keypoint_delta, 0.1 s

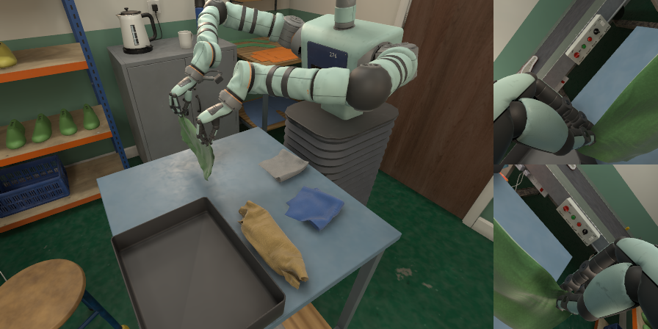R -218 408 818, -12 99 -7, -80 -14 -58, 0, tips 13 32 105, 18 42 105, 1 41 106. L -113 407 646, -12 99 -7, 88 14 46, 0, tips 13 -32 105, 18 -40 105, 7 -42 106. Base. Camera 576, -1 60 80, 100 1 0

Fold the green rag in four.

R486505491504500504496499499t504529486i497482490m503490495 L486505491500500501500500501t503471486i497517491m497511494 B499500500
